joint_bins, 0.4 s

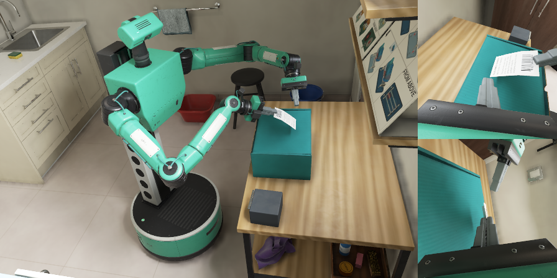R joints 68 17 -68 105 -148 57 -37, 644 131 237, 65 64 -41, 42 15 89, 0. L joints 72 56 -63 94 -76 55 -31, 701 247 226, 42 -68 -61, -86 -51 -2, 0. Torso joints 582. Base. Camera 1202 -1040 1116, -50 62 -61, 83 54 -13

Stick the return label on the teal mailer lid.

120 131 119 127 131 127 131 1 128 128 128 128 128 128 128 0 129 128 128 128
